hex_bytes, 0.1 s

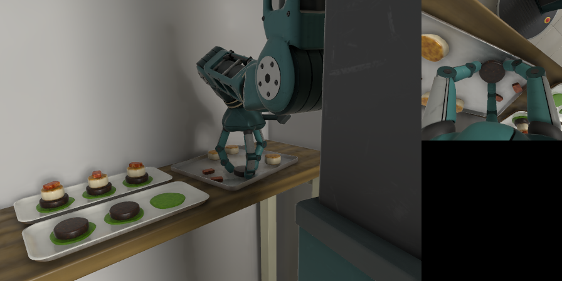R 66 235 678, 0 100 0, -78 0 -62, 47, tips 0 -31 153, 28 16 153, -27 16 152. Base. Camera 255, -1 24 97, 100 5 0

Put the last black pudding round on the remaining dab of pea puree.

8008007B3800800800C8C800800800800800800800800800800800800
